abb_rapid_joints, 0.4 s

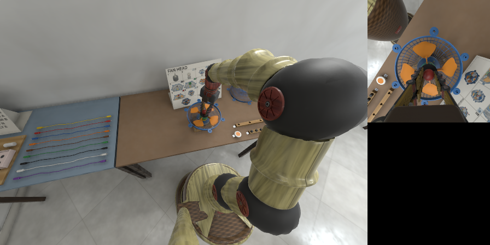R joints 3 -7 29 105 1 52 -136, 483 -23 162, 0 1 -100, 73 68 1, 29. Torso joints 115. Base. Camera 43 181 791, 51 -8 -86, -15 -99 0
MoveAbsJ [3.3,-7.0,29.3,105.2,0.5,52.2,-136.4], vmax, fine, tool0;
g_MoveTo 29.3;
Set_torso [115.3];
Set_base [0.0,0.0,0.0];

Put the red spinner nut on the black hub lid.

MoveAbsJ [3.1,-7.1,29.2,105.3,0.1,52.0,-85.7], vmax, fine, tool0;
g_MoveTo 0.0;
